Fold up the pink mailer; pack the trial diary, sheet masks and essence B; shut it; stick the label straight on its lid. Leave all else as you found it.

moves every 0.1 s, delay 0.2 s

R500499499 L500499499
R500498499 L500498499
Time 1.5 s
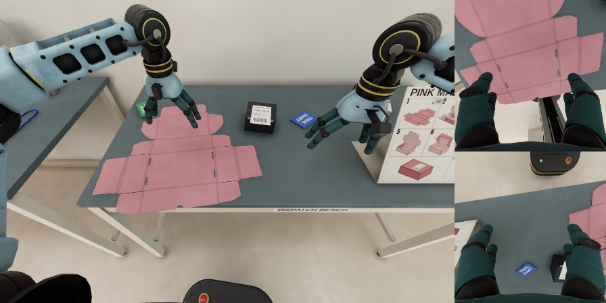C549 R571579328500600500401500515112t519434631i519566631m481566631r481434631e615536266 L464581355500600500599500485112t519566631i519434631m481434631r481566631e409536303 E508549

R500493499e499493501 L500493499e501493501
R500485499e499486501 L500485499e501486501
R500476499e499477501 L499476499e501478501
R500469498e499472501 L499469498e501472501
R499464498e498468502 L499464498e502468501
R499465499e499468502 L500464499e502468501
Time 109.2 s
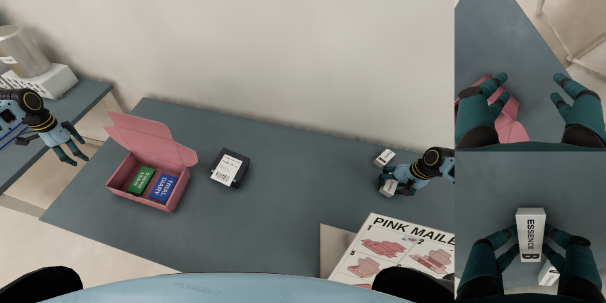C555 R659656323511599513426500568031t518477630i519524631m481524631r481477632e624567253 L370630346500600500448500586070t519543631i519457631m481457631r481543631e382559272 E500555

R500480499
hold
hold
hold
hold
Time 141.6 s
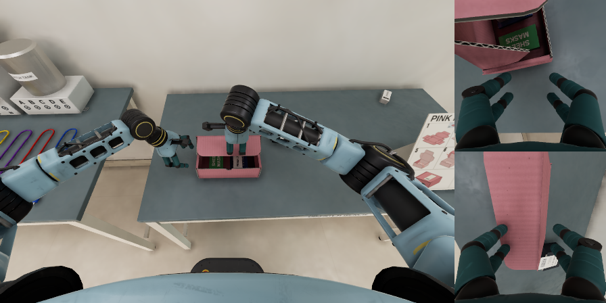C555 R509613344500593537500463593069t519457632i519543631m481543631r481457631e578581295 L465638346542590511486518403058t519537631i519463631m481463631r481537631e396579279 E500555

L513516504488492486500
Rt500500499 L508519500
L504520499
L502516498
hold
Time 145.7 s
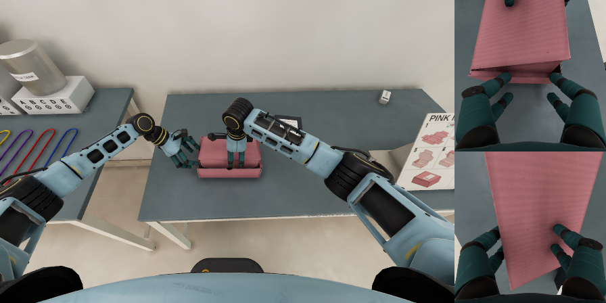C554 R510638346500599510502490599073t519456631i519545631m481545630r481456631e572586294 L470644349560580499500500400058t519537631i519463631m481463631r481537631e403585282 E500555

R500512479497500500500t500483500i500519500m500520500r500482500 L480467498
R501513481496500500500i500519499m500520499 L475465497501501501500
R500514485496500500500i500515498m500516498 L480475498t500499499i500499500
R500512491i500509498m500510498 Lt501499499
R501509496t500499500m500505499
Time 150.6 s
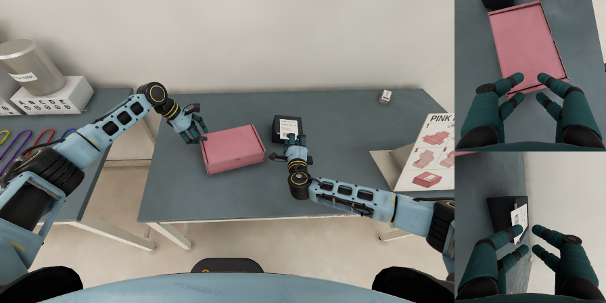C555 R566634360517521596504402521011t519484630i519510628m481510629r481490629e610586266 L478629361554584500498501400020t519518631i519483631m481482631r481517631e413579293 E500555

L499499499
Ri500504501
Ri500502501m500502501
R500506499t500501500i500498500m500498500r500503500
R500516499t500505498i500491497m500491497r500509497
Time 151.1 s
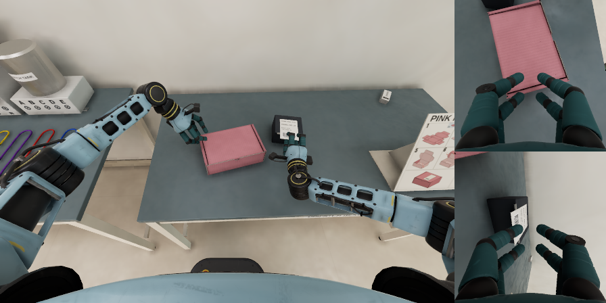C555 R566634360517521596504402521020t519482631i519518631m481518631r481482631e610586266 L478629361554584500498501400020t519518631i519483631m481482631r481517631e412579293 E500555

R501525501t500502499i500497499m500497499r500503499
R501528505t500506498i500491497m500492497r500508497
R502523509t500498502i500504502m500504502r500495502
R502516513m500505502
R503508515e490502511
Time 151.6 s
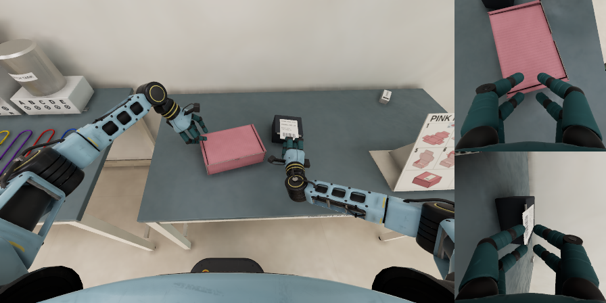C555 R566642362517521596504402520008t519486629i519511629m481511629r481489629e606590267 L478629361554584500498501400020t519518631i519483631m481482631r481517631e412578293 E500555

R503504517
R503502514
R502500509i500501500
hold
R500499501
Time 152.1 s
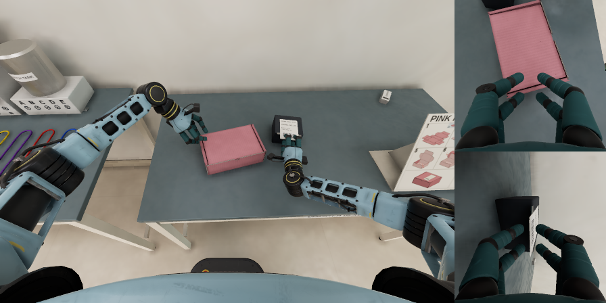C555 R567645367517521596504402520017t519483631i519516631m481517631r481483631e603590270 L478629361554584500498501400020t519518631i519483631m481482631r481517631e413579293 E500555

hold
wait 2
Rt500506500i500495500m500495500r500505500
R500500500
Rt500506500i500495500r500505500
Rt500506500i500495500m500495500r500505500
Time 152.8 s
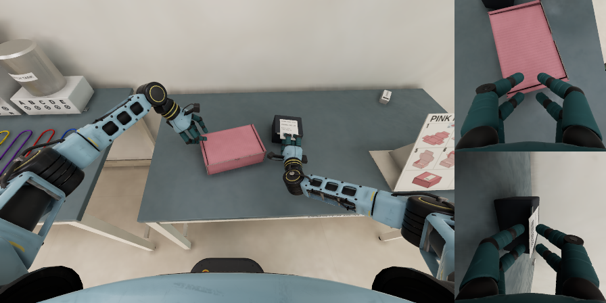C555 R568645368517521596504402521011t519487632i519514631m481514631r481486631e603590270 L478629361554584500498501400020t519518631i519483631m481482631r481517631e413579293 E500555

R500499499t500506500i500495500m500495500r500505500
R500499498t500506499i500495500m500495500r500505500
Ri500495500m500495500r500505500
R500499498i500499500m500495500r500505500
Rt500505498i500493497m500494497r500506497
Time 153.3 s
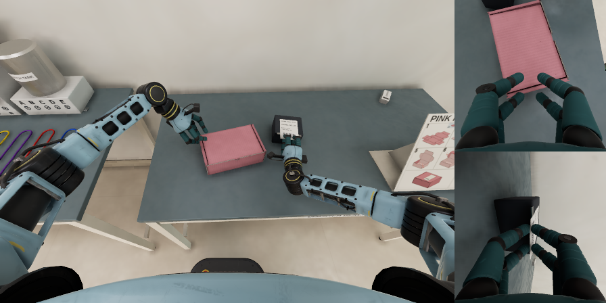C555 R568645368517521596504402521000t519494631i519509631m481508631r481492631e603590270 L478629361554584500498501400020t519518631i519483631m481482631r481517631e413579293 E500555

Rt500510495i500486493m500487493r500512493
Rt500513493i500480489m500481489r500518489
hold
Rm500482490
R500496497r500516491
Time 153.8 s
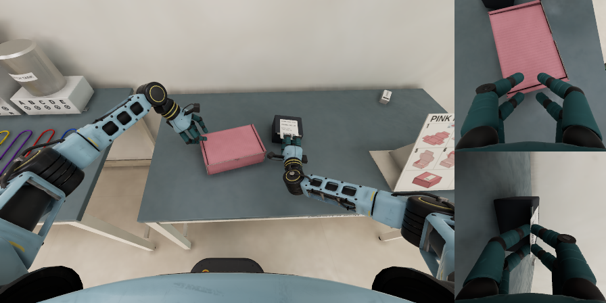C555 R568645368517521596504402520000t519496630i519507631m481507631r481495630e603590270 L478629361554584500498501400020t519518631i519483631m481482631r481517631e413579293 E500555

R499492497
R499486496
R499480494
R499472494
R499466494
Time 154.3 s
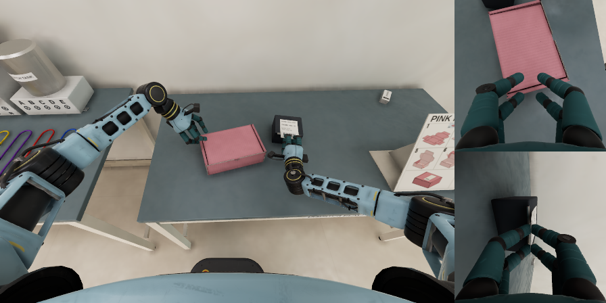C555 R567642367517521596504402521000t519496630i519507631m481506630r481495630e605589270 L478629361554584500498501400020t519518631i519483631m481482631r481517631e412579293 E500555

R497461494
R492460492499499500500
R475466489497495500500e508488503
R457474486495491499500e500493508
R441484485493488499500e492499513
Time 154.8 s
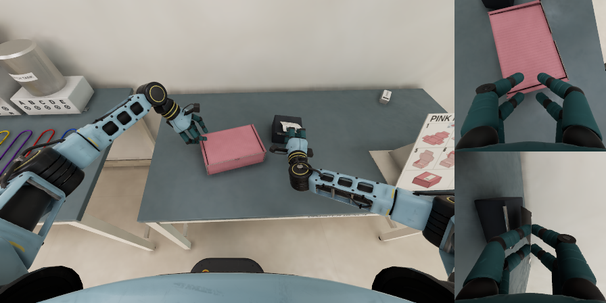C555 R565629365516522596504403522000t519496630i519507631m481506630r481495630e610584268 L478629361554584500498501400020t519518631i519483631m481482631r481517631e412579293 E500555

R432490484492486499500e486504516
R428493484492485500500e481506518
R427494484491484500500e478507519
R427494484491484500500e476507521
R427495483491484500500e473506522
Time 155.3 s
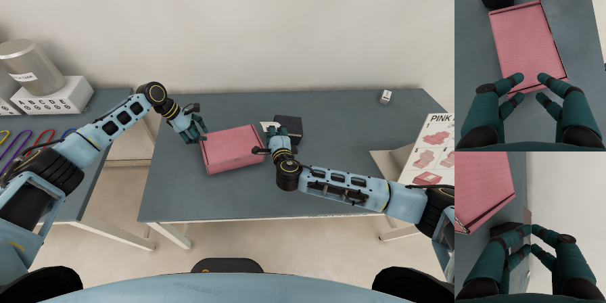C555 R540624360500532595499405532000t519496630i519507631m481506630r481495630e605585274 L478629361554584500498501400020t519518631i519483631m481482631r481517631e413578293 E500555

R427495483491484500500t500510495i500481489r500514492e470506523
R430495484491485500500e469504522
R449496488494488500500
R470497493
hold
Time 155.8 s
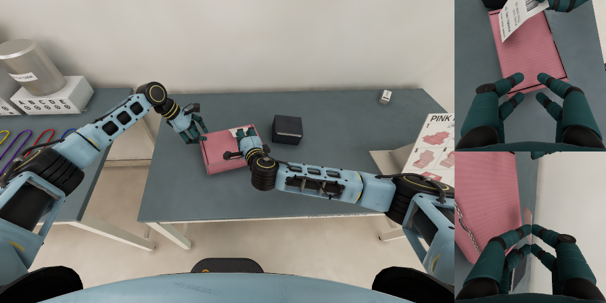C555 R513623355482543589492410542000t519496630i519507631m481506630r481495630e595587282 L478629361554584500498501400020t519518631i519483631m481482631r481517631e413579293 E500555

hold
hold
R500499499
R500501499499500500500
R500509500496501499500
R500518501493501498500 L503500500500499500500
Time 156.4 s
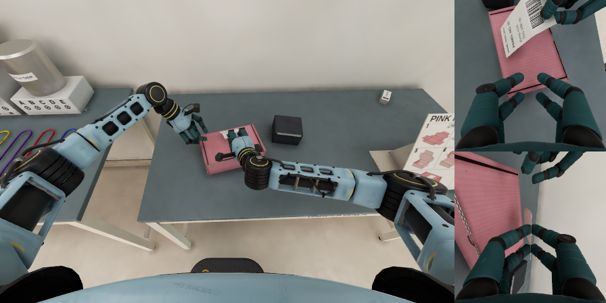C555 R510623354479543588490410542000t519496630i519507631m481506630r481495630e593587283 L478629361554584500498501400020t519518631i519483631m481482631r481517631e413579293 E500555

R500524501490501497500 L519501505500496500500
R500525500489501497500 L536503511500492500500
R501523498489500497500 L552505516500489500500
R501521496489500498500 L559505518501487500500
R502520495489500498500 L562505519501486500500
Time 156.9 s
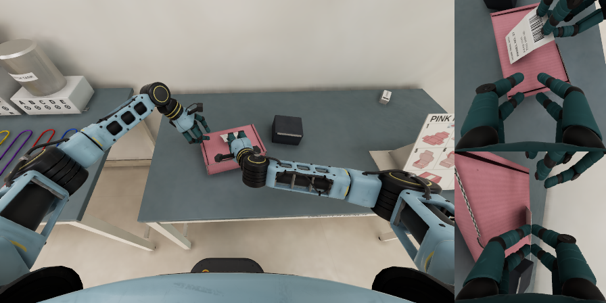C555 R510630354481553583488415551000t519496630i519507631m481506630r481495630e591588284 L484630363554584502502501400020t519518631i519483631m481482631r481517631e419579296 E500555

R501518495490500498500e495498505 L560506518501486500500
R501513496492500498500 L548511514501489500500
R500507497 L534517510501492500500
L519522505501495500500
L509523502
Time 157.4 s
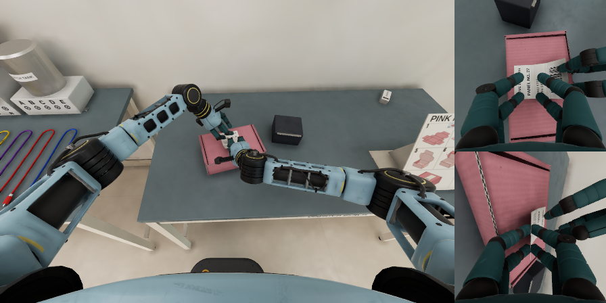C555 R510637353483563576487423562000t519496630i519507631m481506630r481495630e589588285 L505633370553584511519501402020t519518631i519482631m481482631r481518631e436579300 E500555

L503517499
hold
L499507498r500501501
Ri500481489r500513494
hold
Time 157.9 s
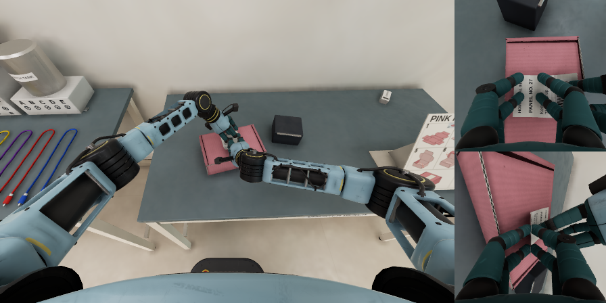C555 R510638353483564575486423563000t519496630i519507630m481506630r481495630e589588286 L509638372553584513522501402020t519518631i519482631m481482631r481517630e440580300 E500555

Lr500502502
Rt500508496i500485492m500486493r500510495
R500498498t500503499i500495498m500495498r500504499 Lr500502502
Rt500499500i500501500m500501500r500499500
R500498497t500497500i500503500m500503500r500497500 Lr500503502
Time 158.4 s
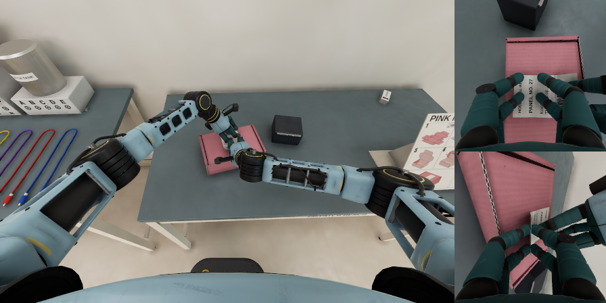C555 R510638353483564575486424563000t519495630i519507631m481507630r481495630e589588286 L509638372553584513522501402020t519518631i519482631m481482631r481517630e440580301 E500555

R500499497t500495500i500505500m500505500r500495500 Lm500499501
Rt500489500i500509500m500509500r500490500
R500499497t500489499i500507500r500489499
R500499496t500491499r500490499
R501499495t500495499r500493499 Lr500503502
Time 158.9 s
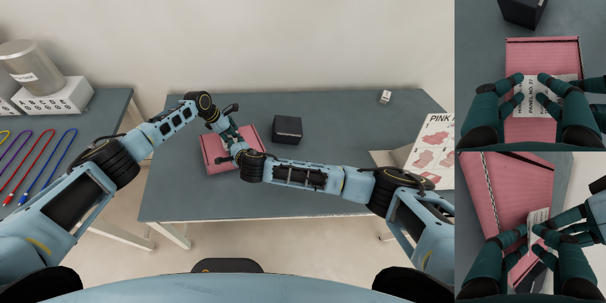C555 R510638353483564575486423563011t519486631i519513631m481513631r481487631e589588286 L509638372553584513522501402020t519518631i519482631m481482631r481517630e440580301 E500555

R501499493i500499500m500499500r500498500
R501499492t500505499i500493498m500493498r500508498 Lr500503503
R502499491t500511497i500486495m500486495r500516495 Lm500497501
R502499490t500514495i500482492m500482492r500521492 Lr500502502
R503498487t500510496i500487494m500487494r500516494
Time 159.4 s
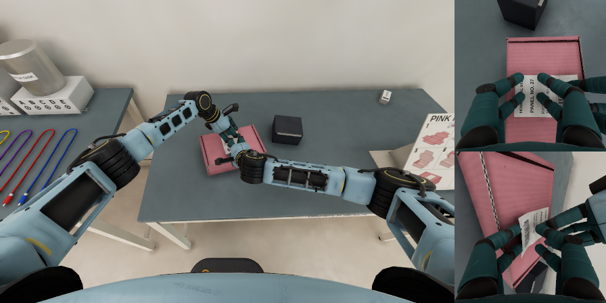C555 R510638352483564575486423563015t519482630i519513630m481513630r481482630e590588285 L509638372553584512522501402020t519518631i519482631m481483631r481519631e440580301 E500555

R505496483t500504499i500496499m500496499r500507498 L499506500
R514490473498500499500t500501501i500501501m500500501r500502500 L499499500r500496500
R525484466495500499500t500499502i500503502m500502502r500500501 L499491500m500499500r500492500
R542481474489500497500t500498501i500504502m500504502r500499500e539476488 L500484497m500500499r500489498e488495502
R555481491484500496500t500499501i500503502m500503502r500501500e542466490 L502478490r500491498
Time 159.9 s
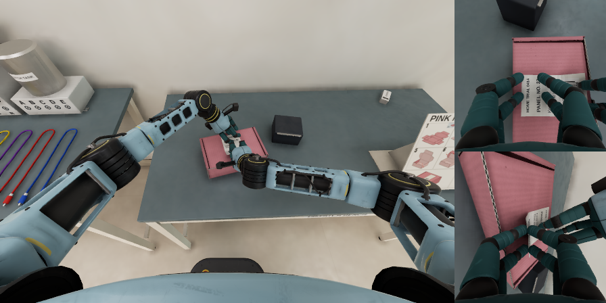C555 R512637346483565574486424563000t519489629i519504627m481505627r481490630e595588282 L509638371553584511522500402020t519518631i519482631m481482631r481526633e440580300 E500555

R564482506481500495500i500503502r500500501e540459491 L506482471r500497498
R567483515479501494500m500502501r500499500e535458492 L510491454m500501500r500500499
R569483518478501494500i500502501m500502501r500499500 L510504454
R569483519478501494500 L507514465
R569483519478501495500 L504522481
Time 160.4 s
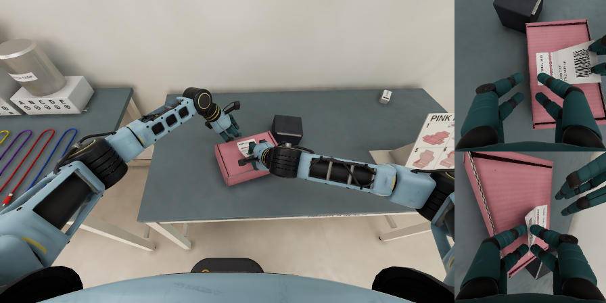C555 R533631343486580558482440578003t519488630i519508630m481508630r481489630e610574277 L511632364552584514522502403020t519518631i519482631m481482631r481517631e429581298 E500555

R566483518479500496500i500501501 L502524491
R548487513484500497500 L501519496
R528491507r500499501
Rt500499500 Lm500499501
hold
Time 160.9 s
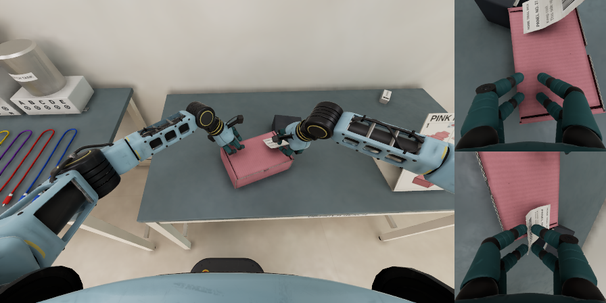C555 R557626349491593535479464591005t519488630i519509631m481509630r481489630e615565275 L512638358553584513522502402020t519518631i519482631m481482630r481518631e428584297 E500555

R500500501m500501501
hold
Lr500502501
hold
R499500501 Lm500500502
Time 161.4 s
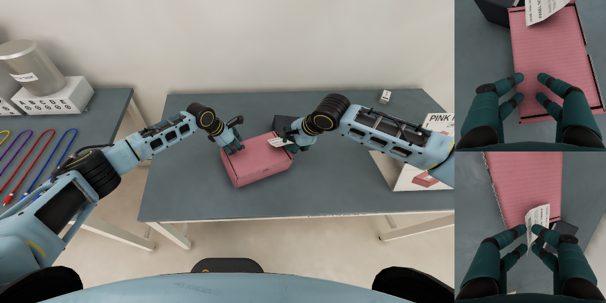C555 R559625350492594533479466592006t519487630i519510631m481510631r481488631e615565276 L512638358553584514522502402020t519518631i519482631m481482630r481517631e429584297 E500555

hold
hold
Ri500501500 Lr500502501
hold
hold
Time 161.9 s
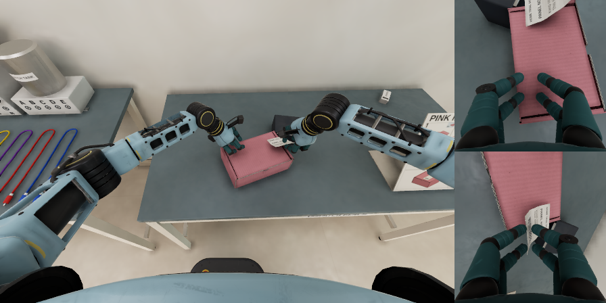C555 R559625351492594533479466592007t519487630i519510631m481510631r481488631e615565276 L512638358552584514522503402020t519518631i519482631m481483631r481518631e429584297 E500555

R499497499504500501500 Lm500499502r500502501
R498494498509499502500
R498492497513499503500
R498491496514498504500 Lr500502501
R498490496514498504500 Lm500498502
R498491497514498504500
R499493498
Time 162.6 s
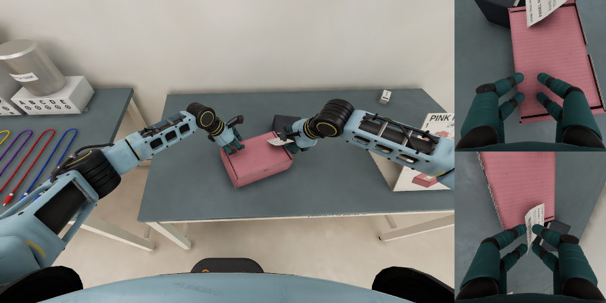C555 R559622350488588547480452585007t519487630i519511631m481510631r481488631e618564271 L512638358552584514522503402020t519518631i519482631m481483631r481518631e429584297 E500555

R499496499
R499498499503500501500 Lm500498502
hold
Lr500503501
hold
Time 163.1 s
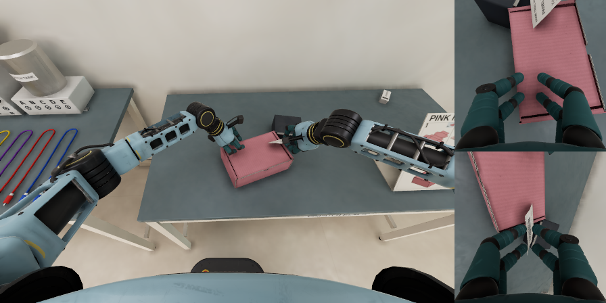C555 R558620350486583554480444580007t519487630i519511631m481510631r481488631e620564267 L512638358552584514522503402020t519518631i519482631m481483631r481518631e429584297 E500555

L499507498m500497501
R496498499505500501500 L499500498
R493495497511499503500 L499491498
R489492494516499504500 L500482497499497499500
R486491492518499505500 L501475495499494499500r500501500
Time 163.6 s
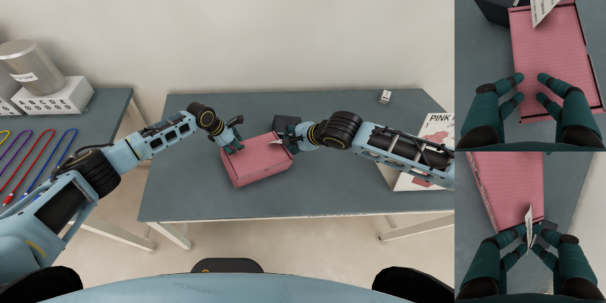C555 R558620349485580558481441578007t519487630i519511631m481510631r481488631e621564265 L512638357552584513522502402020t519518631i519482631m481482631r481519632e428584297 E500555

R480492490517498505500 L503473492500489499500m500501500r500499499
R475496488514498504500 L504477490500487499500m500501499r500498499
R471500488511497503500 L503485493500489499500m500502499
R469503489508498503500
R469504489507498502500e491515509 L500497498500497500500
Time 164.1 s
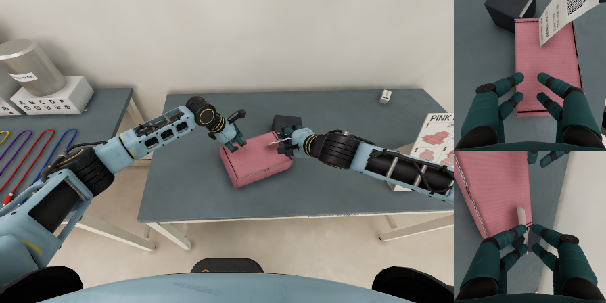C555 R550618346480566572483425564007t519487630i519511631m481510631r481488631e622566262 L513629355551584519533501406020t519518631i519482631m481481631r481519631e425582297 E500555

R468505489506498502500e490515511
R468505488506497502500
R470505489506498502500
R477503492
hold
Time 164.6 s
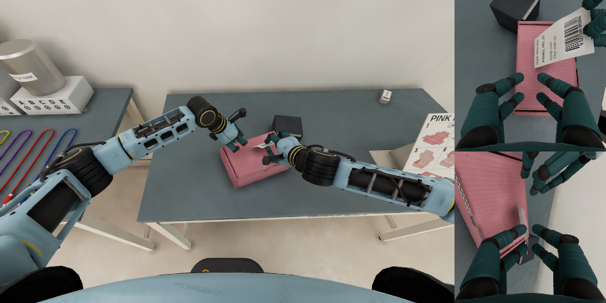C555 R539619343476559577483419557007t519487630i519511631m481510631r481488631e618572265 L513629355550584521536501407020t519518631i519482631m481482631r481519631e425582297 E500555

R494501497
R498500498
hold
hold
L499499499
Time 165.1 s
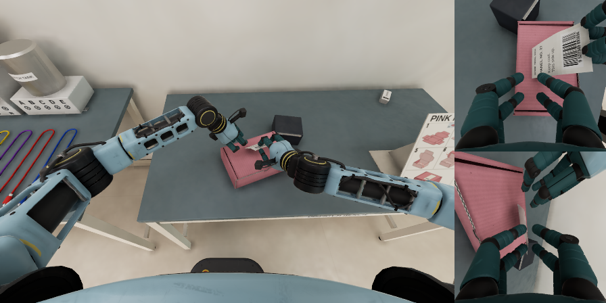C555 R535620342475557578483418555007t519487630i519511631m481510631r481488631e617574266 L513629355550584521536501407020t519518631i519482631m481482631r481519631e425582297 E500555

hold
hold
R500500498
hold
hold
R499500499500499500500
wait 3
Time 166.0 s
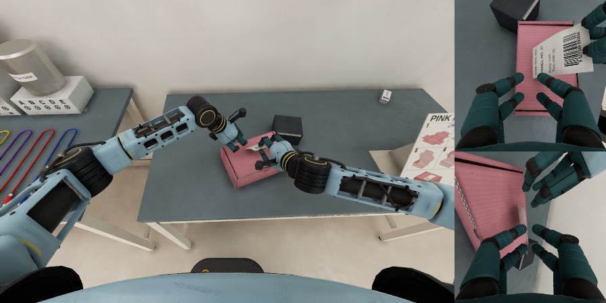C555 R535620341475557578483418555007t519487630i519511631m481510631r481488631e617574266 L513629355550584521536501407020t519518631i519482631m481482631r481519631e425582297 E500555

R496498505501501500500
R493498510 L499499499
R492500512
R493503510501501500500
R496507504500501500500
R499510498
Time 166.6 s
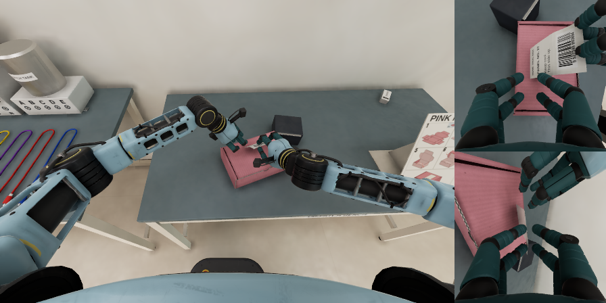C555 R534620344475557578483418554007t519487630i519511631m481510631r481488631e615576268 L513629355550584521536501407020t519518631i519482631m481482631r481519631e425582297 E500555

R501513494499500500500
R502515492
R502515491498500499500
R502514491 L499500499
R501510493
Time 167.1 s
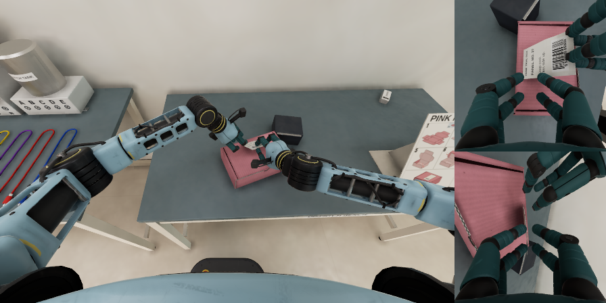C555 R534625344476558578484418555007t519487630i519511631m481510631r481488631e614578267 L513629355550584521536501407020t519518631i519482631m481482631r481519631e425582297 E500555

hold
hold
hold
hold
R500504497499500500500
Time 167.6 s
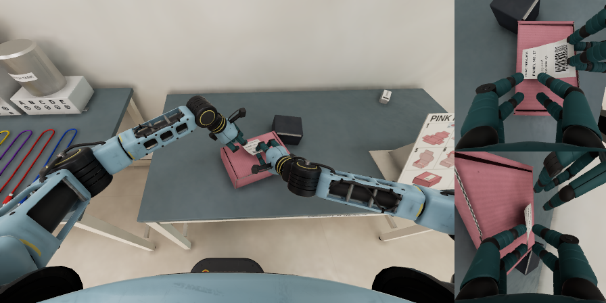C555 R534628342476559577483419556007t519487630i519511631m481510631r481488631e614578267 L513629355550584521536501407020t519518631i519482631m481482631r481519631e425582297 E500555

R501508496498500499500 L501500499
R501512495497500499500 L512501502
R501513494497500499500 L525504506
R501514494497500499500 L536506509500501500500
R502513494497500499500 L541507510
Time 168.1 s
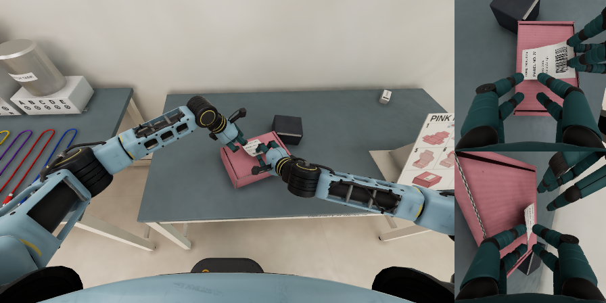C555 R535630341477560576483420558007t519487630i519511631m481510631r481488631e614579266 L515629355550584521536501407020t519518631i519482631m481482631r481519631e428582297 E500555

R502509496 L539509509
R500505497 L534512508
L523515505
L512517503
L505519500e512502499
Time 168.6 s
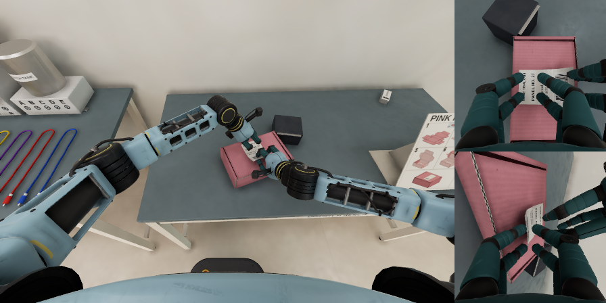C555 R535634340477563574482422560007t519487630i519511631m481510631r481488631e614580266 L529633359550584519535501406020t519518631i519482631m481482631r481518631e443582299 E500555

L500518499
L499513499
hold
Rt500501500 L498507499
Lr500501501
